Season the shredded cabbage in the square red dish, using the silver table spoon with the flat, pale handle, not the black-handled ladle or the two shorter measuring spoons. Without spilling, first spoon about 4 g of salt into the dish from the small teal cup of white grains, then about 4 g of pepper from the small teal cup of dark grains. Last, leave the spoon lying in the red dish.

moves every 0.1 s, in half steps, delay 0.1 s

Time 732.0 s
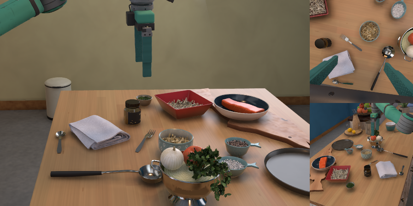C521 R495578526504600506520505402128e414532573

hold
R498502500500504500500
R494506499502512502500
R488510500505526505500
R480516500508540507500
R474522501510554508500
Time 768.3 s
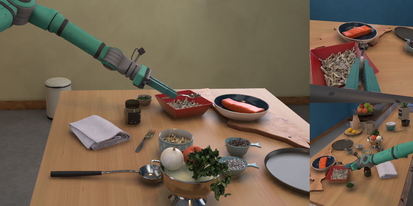C521 R525628606588547493492500400011e380545595

R483504538500498500500e492500502
R487504535e496498501
R490502529e500496500
R491502524e500498500
R493500518e500498500
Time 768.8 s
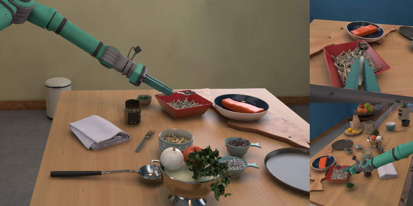C521 R521628614588547494493500400011e379545595

R496500511
R498500509
hold
hold
hold
R500500500502496502500
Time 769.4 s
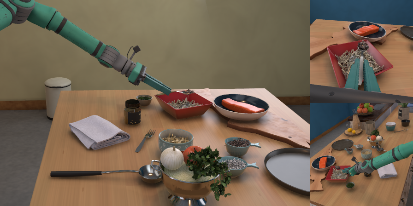C521 R521629616588548494493500400011e379544595

R499500496507492503500
R500500492509488504500
R500502490513484505500
R500502488516480509500
R500498488517478511500
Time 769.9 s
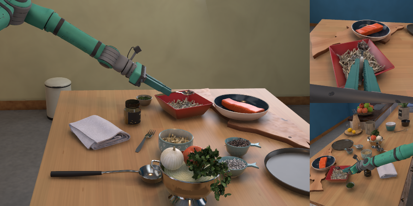C521 R521629615586550505501507400011e375547597

R500494488516480517500
R500494492515486525500
R502492491511490532500e577392449
R501488496508492537500e580400443
R502484498506494540500e570436453
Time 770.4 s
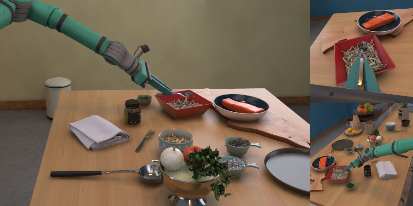C521 R521628612571565525513523404011e385536591

R503486495507496542500e557480470
R505488493509498541500e552514483
R506490491510498539500e556528484
R508488490514498538500e565522476
R510488490518498537500e576508462
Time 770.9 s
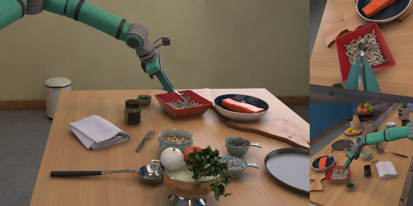C521 R521624611543584533505534406011e400537584

R510486490519500535500
R511484492521500534500
R511486492522498536500
R512486489520498537500e587526437
R512488491519498535500e582542440
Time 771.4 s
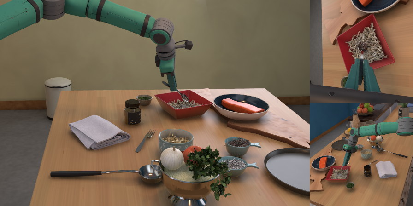C521 R524621607514587548491549413011e422539570

R512492491519498535500
R512494491519500531500
R511492492516500527500
R507494492512500520500
R505498497507500513500
